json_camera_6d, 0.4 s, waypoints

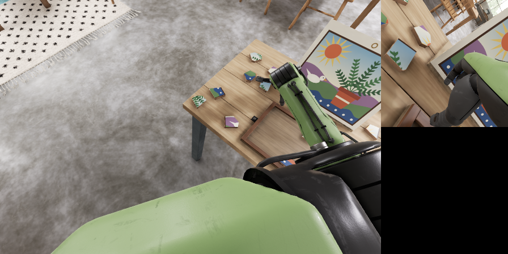R 395 -127 765, 28 56 78, 59 -74 32, 42, tips 15 8 124, 15 85 126, 6 44 74, -10 41 66. Base. Head -17 64. Camera 683, 0 -43 -90
{"arm": {"position": [0.395, -0.127, 0.765], "rotation": [-0.754, -0.369, 0.543, 0.593, -0.739, 0.319], "gripper": 0.042, "thumb": [0.015, 0.008, 0.124], "index": [0.015, 0.085, 0.126], "middle": [0.006, 0.044, 0.074], "ring": [-0.010, 0.041, 0.066]}, "base": [0.000, 0.000, 0.000], "head": [-0.302, 1.121]}

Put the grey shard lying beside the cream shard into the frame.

{"arm": {"position": [0.395, -0.127, 0.765], "rotation": [-0.754, -0.369, 0.543, 0.593, -0.740, 0.319], "gripper": 0.042, "thumb": [0.015, 0.008, 0.124], "index": [0.015, 0.085, 0.126], "middle": [0.006, 0.044, 0.074], "ring": [-0.010, 0.040, 0.065]}, "base": [0.068, 0.002, 0.070], "head": [-0.303, 1.121]}
